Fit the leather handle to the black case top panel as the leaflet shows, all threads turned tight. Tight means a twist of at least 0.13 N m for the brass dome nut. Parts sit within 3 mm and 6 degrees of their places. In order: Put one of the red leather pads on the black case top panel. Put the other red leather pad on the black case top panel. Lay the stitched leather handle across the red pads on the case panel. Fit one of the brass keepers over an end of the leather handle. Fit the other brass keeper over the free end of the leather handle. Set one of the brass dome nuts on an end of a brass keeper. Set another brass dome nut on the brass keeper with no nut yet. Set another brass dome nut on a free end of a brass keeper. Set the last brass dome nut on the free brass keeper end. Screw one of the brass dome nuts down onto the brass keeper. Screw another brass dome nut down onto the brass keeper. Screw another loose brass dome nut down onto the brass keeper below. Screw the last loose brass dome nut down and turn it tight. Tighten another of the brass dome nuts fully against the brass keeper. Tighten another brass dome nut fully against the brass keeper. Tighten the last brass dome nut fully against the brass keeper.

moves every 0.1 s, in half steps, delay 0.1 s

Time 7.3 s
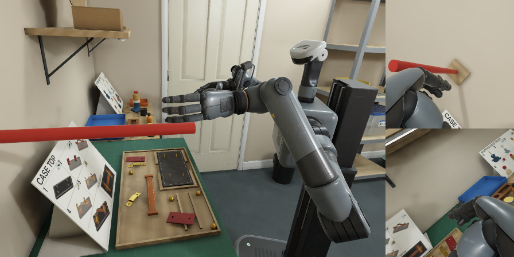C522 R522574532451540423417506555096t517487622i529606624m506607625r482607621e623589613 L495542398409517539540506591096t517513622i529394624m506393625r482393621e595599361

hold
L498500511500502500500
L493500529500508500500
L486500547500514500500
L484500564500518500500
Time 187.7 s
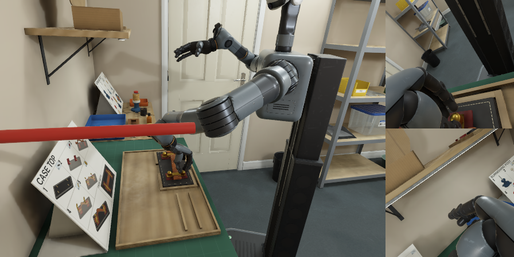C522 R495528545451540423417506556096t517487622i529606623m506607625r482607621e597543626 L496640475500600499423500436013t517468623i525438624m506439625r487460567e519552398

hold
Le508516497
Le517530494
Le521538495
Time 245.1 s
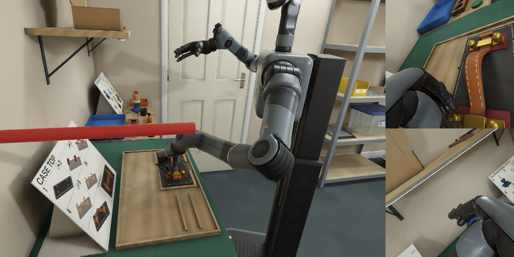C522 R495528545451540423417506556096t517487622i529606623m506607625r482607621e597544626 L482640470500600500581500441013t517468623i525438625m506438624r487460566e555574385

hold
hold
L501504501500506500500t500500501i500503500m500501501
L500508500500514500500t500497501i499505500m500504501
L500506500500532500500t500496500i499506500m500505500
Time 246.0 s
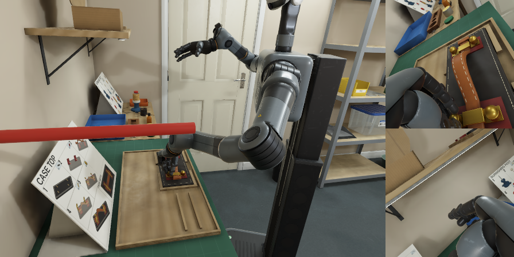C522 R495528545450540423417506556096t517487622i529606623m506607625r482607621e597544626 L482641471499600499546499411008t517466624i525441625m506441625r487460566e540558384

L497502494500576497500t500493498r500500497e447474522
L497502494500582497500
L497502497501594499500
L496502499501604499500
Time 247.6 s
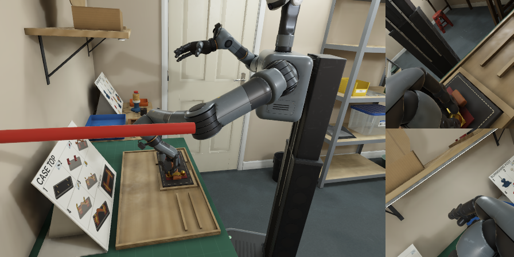C522 R495528545451540423417506556096t517487622i529606623m506607625r482607621e597544626 L481640471500600500400500492004t517462623i524443624m506441625r487459562e512561413

L500500500500450500500t500504500i500496500m500497500
L501504499500428500500t500505500i500495500r500501502
L503502497500410500500m500498500r500501503
L503500497500402500500e548484430
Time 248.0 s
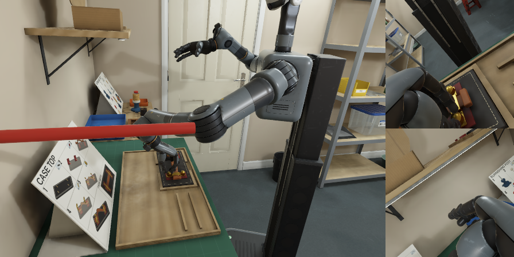C522 R495528545451540423417506556096t517487622i529606623m506607625r482607621e597544626 L481640471500600499414500450012t517467623i525439624m506439624r487459563e518561403

L503500497501402501500r500500502
L504500498501402501500
L503500500500402503500t500500501r500500501
L501500499500410503500
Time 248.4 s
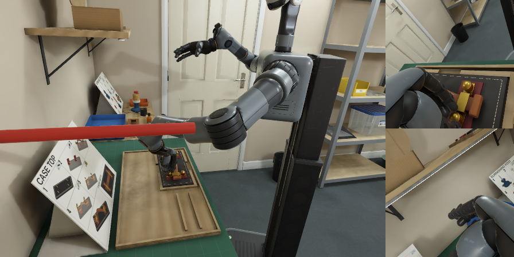C522 R495528545451540423417506556096t517487622i529606623m506607625r482607621e597544626 L481640470500600499471499404014t517468623i525438625m506438624r487460566e530556390

L504500498501418501500
L503502500501426501500
L503502503501432501500i500501500
L504500504501432501500
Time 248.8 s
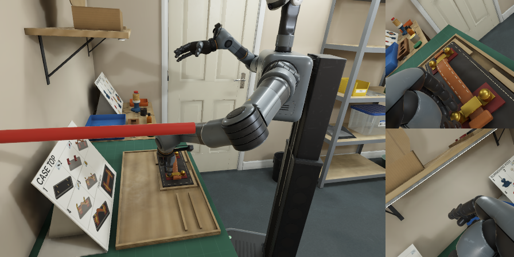C522 R495528545451540423417506556096t517487622i529606623m506607625r482607621e597544626 L481640470501600499531499405014t517468624i525438625m506438624r487460566e539555383

L504500504500428503500
L503500503500434503500
L501500501500442503500
L500500500499462501500
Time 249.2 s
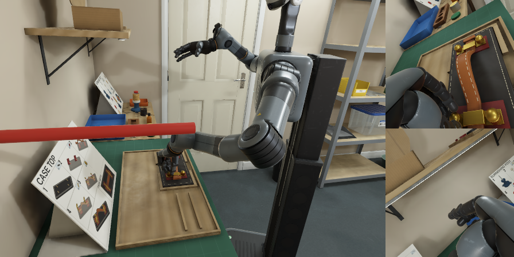C522 R495528545451540423417506556096t517487622i529606623m506607625r482607621e597544626 L482640471501600500573499431013t517468624i525438625m506438624r487460566e550568384

L500500500499486501500
hold
hold
hold
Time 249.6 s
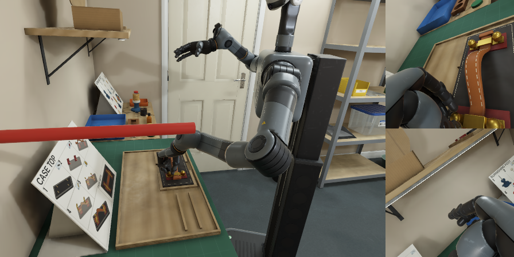C522 R495528545451540423417506556096t517487622i529606623m506607625r482607621e597544626 L482640470500600500580500440013t517468624i525438625m506438624r487460566e552571384

L500500503e517524508
Le535546518
Le543554524
Le546556529
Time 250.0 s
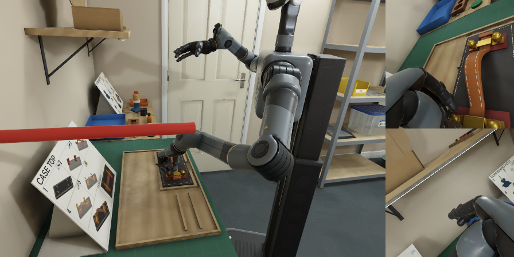C522 R495528545451540423417506556096t517487622i529606623m506607625r482607621e597544626 L482640471500600500580500440013t517468624i525438625m506438624r487460566e558579387

L500500500e547556535
Le545556542
Le541550544
hold
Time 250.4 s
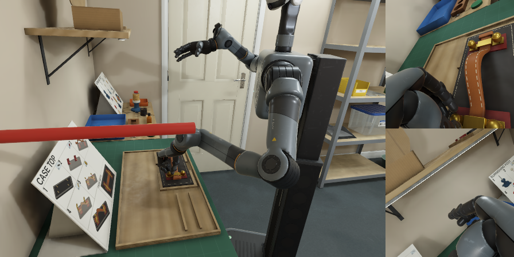C522 R495528545451540423417506556096t517487622i529606623m506607625r482607621e597544626 L482640470500600500580500440013t517468624i525438625m506438624r487460566e568590396

hold
L500500500
hold
hold
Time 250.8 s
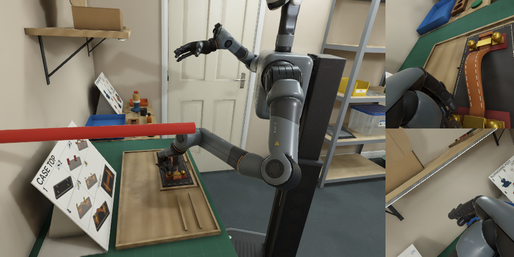C522 R495528545451540423417506556096t517487622i529606623m506607625r482607621e597544626 L482640470500600500580499440013t517468624i525438625m506438624r487460566e568591397

L500506500500504500500t500495500i500505500m500504500
L500510500500512500500t500494500m500505500
L500508500500530500500t500494500i499506500m500505500
L500506500500548500500t500495498i500502499m500501499
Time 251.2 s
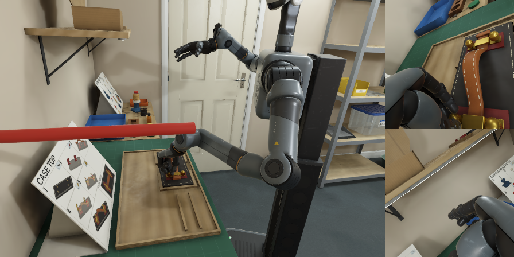C522 R495528545450540423417506556096t517487622i529606623m506607625r482607621e597544626 L482641471500600499576500435008t517466625i525441625m506441625r487460566e565588394

L500508497501570499500t501492497i500503499m500501499r500500499e435442461
L498508496500586497500t501491497r500500497e418434471
L497506497500594497500t500492498m500502499e412444492
L497506497500596497500t500493498r500500497
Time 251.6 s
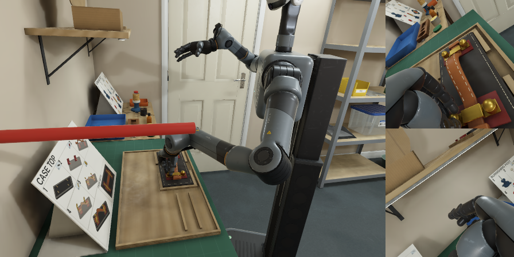C522 R495528545450540423417506556096t517487622i529606623m506607625r482607621e597544626 L482641471499600499530499405008t518465624i525441625m506441624r487460564e549576389

L497504497503596497500
L496504499503598497500
L494504500500598497500
L496504502499596499500
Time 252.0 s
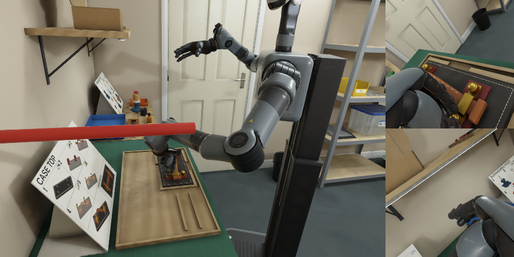C522 R495528545450540423417506556096t517487622i529606623m506607625r482607621e597544626 L482641470500600500458500409007t518465624i525441625m506441624r487460562e533573397

L496504502500596500500
L496504502501594499500
L496504502499578499500
L497502503499558499500
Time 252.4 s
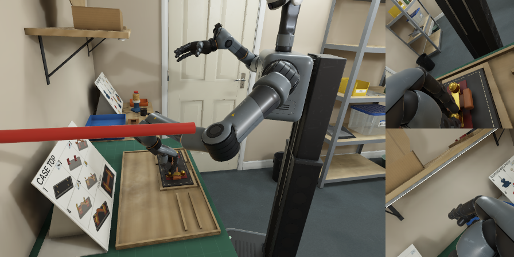C522 R495528545450540423417506556096t517487622i529606623m506607625r482607621e597544626 L481641471500600500409500458007t518464624i525441625m506441624r487460562e521573410

L499502501500532500500
L499504501500512500500t498494498i500505498m500503499r500499499
hold
hold
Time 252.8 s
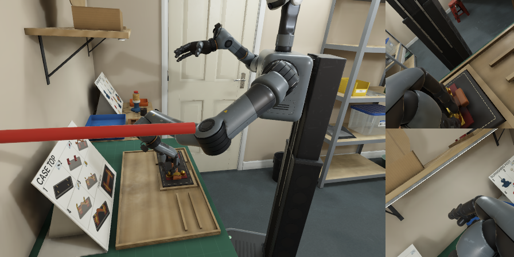C522 R495528545450540423417506556096t517487622i529606623m506607625r482607621e597544626 L481641471500600500403500477007t517464623i525441625m506440624r487459562e519572412

L499496501499496501500t499496499i500503499m500502499
L499490501499488501500t500499500i500501500m500501500
L500492500500468500500t501501500i500499500m500499500
L501498499500444500500t501503500i500497500m500498500
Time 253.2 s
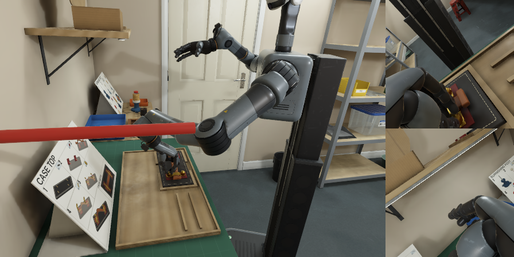C522 R495528545451540423417506556096t517487622i529606623m506607625r482607621e597544626 L481640471500600499405500470004t516462623i524442625m506441624r487459561e520572410

L503502497501418501500t501505500i500495500m500496500r500501501
L503502497501400501500t500504500m500499500r500501503
L503502497500392500500i500498500r500501504
L501500499499390501500
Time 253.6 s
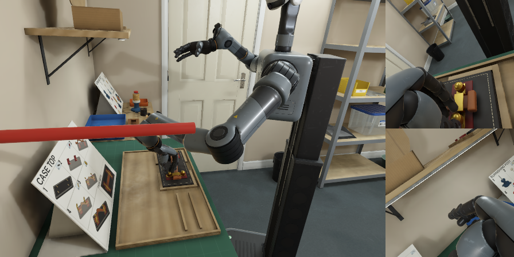C522 R495528545451540423417506556096t517487622i529606623m506607625r482607621e597544626 L481640470500600499443499418013t517467623i525438625m506438624r487460563e533574397

L503500500500390503500r500500502
L504500501500390503500
L503500503500392503500i500501500r500500501
L503500506502396504500e588546497
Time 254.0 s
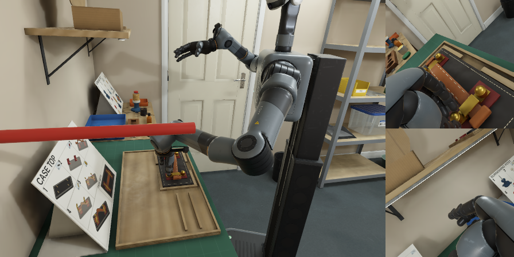C522 R495528545451540423417506556096t517487622i529606623m506607625r482607621e597544626 L481640470501600498522498403013t517468623i525438625m506439624r487460566e550575388

L503500506502396504500
L502498504500396503500e597596563
L500498506500392503500
L502498504497390503500
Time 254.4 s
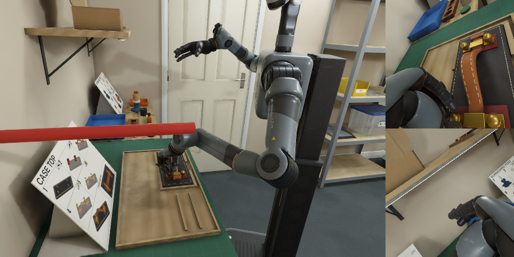C522 R495528545451540423417506556096t517487622i529606624m506607625r482607621e597544626 L482640470501600500585499447013t517468623i525438625m506439624r487460566e570593400

L500498503497390503500
L499498504497390503500e520558625
L499500504497390500500
L499500504497392500500e466526605
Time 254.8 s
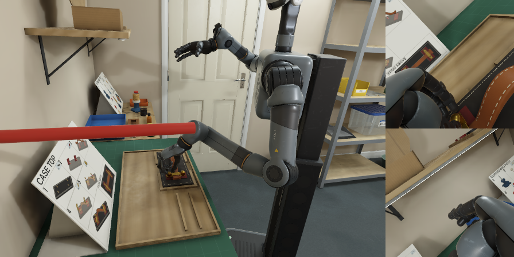C522 R495528545450540423417506556096t517487622i529606623m506607625r482607621e597544626 L482640471500600501596500528013t517468623i525439625m506439624r487460566e576607426

L500498506497408500500e443508559
L500498503496430502500e451502544
L500498500497460500500
L500498500499486499500
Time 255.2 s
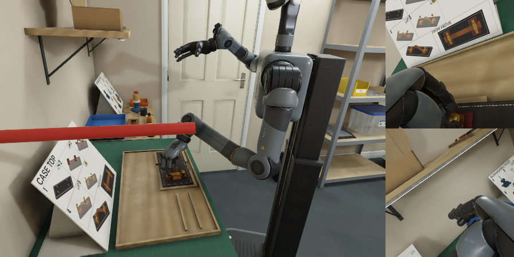C522 R495528545450540423417506556096t517487622i529606623m506607625r482607621e597544626 L482640471500600500562500579013t517468623i525439625m506439624r487460566e568608437

hold
L501500501
Lt500499500i500502500m500502500
L499508501500504500500t500496500i500505500m500505500
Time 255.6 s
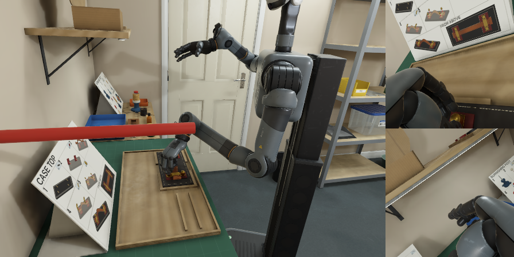C522 R495528545450540423417506556096t517487622i529606623m506607625r482607621e597544626 L482640471500600500560500580013t517468623i525439625m506439624r487460566e568608438

L499514501500510500500
L501512501500530500500i500505500m500501500
L503510503501554499500t500497500i500505500m500499500
L503512503501580499500t500497500i500505500e516482406
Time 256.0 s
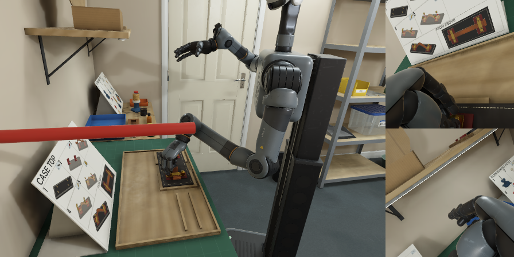C522 R495528545451540423417506556096t517487622i529606623m506607625r482607621e597544626 L482641471499600499572501569005t517464623i524444625m506441624r487460566e570607431

L501512501500600497500t500497499i500502499m500502500e511466379
L503512500501612496500t501495498i500502498m500503500r500500498e504448372
L503512497501614496500i500501499m500502500r500500497e490434376
L503512497501612496500e469418384
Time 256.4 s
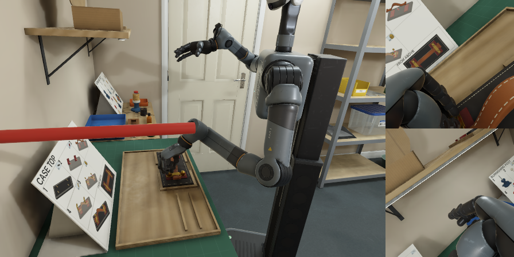C522 R496528545450540423417506556096t517487622i529606623m506607625r482607621e597544626 L481641471500600499600500501004t517464623i524446624m506442623r487460565e569597404

L503512497500610497500r500499498e444402396
L501512496501606499500e425392414
L500512494503600497500e411392440
L498512493501596496500e408400467
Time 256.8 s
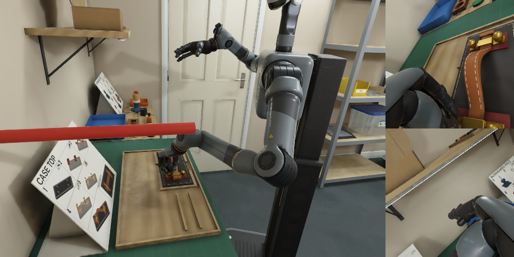C522 R496528545450540423417506556096t517487622i529606623m506607625r482607621e597544626 L482640472499600499569500427004t518465623i524447624m506443623r487459563e553574386

L497512492500590497500e415422495
L495512490499588499500e427454514
L494512492499592499500t498494498m500499501r500500499e435488532
L494512495500600497500
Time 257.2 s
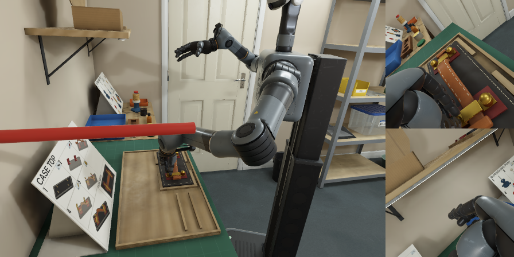C522 R496528546450540423417506556096t517487622i529606623m506607625r482607621e597544626 L482640471499600499506499400003t519463623i524445625m506443623r487459563e537563388

L493512496501606496500
L493510499500612497500
L493510499500612497500
L494510500500606497500t498497500m500501501
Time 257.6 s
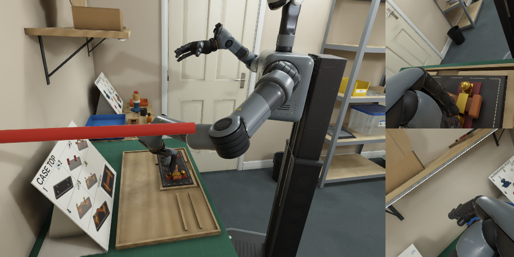C522 R496528545450540423417506556096t517487622i529606623m506607625r482607621e597544626 L482640471499600500432499427002t518462622i524444625m506442623r487459562e523566402

L494510500500588500500t498498500i500505498
L494510500500562500500
L496510499499532499500
hold
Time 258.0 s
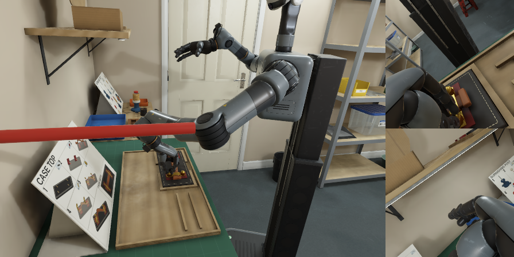C522 R496528545450540423417506556096t517487622i529606623m506607625r482607621e597544626 L481641471500600500403500475002t517461623i524442625m506444623r487459562e516567411

hold
L497502500500500500500
hold
Lt500497499m500501499
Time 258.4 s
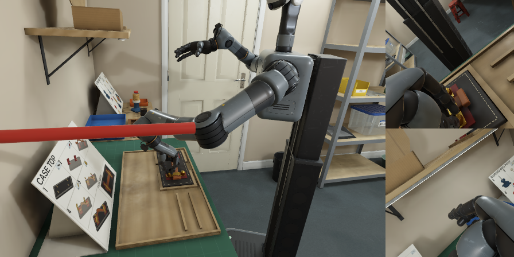C522 R495528545450540423417506556096t517487622i529606623m506607625r482607621e597544626 L481640471501600500403501477002t517461623i524443625m506443624r487459562e516567411

Lt501497499
L500500500
Lm500501500
hold
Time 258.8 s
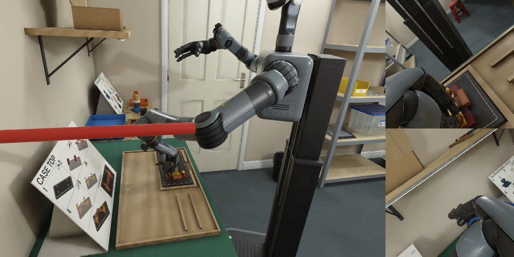C522 R495528545450540423417506556096t517487622i529606623m506607625r482607621e597544626 L481640471501600500403501477000t517460622i524445624m506444623r487459562e516567411

hold
L500500500
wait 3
Lt500497499m500501500
L497504500t500498500i500502499m500501500
L496510499t500503501i500498500m500497501r500501502
L496512499499500501500t500508501i501495500m500495501r500501504
